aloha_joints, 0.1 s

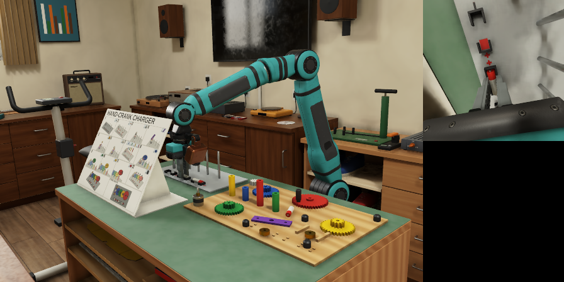R joints 11 11 98 0 70 -104, 746 -129 23, 0 -1 -100, -100 -6 0, 13. Camera 1467 1044 446, -57 -79 -22, -80 60 -4
[0.184, 0.200, 1.716, -0.007, 1.221, -1.816, 0.12]

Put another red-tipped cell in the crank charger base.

[0.184, 0.201, 1.717, -0.007, 1.221, -1.816, 0.25]
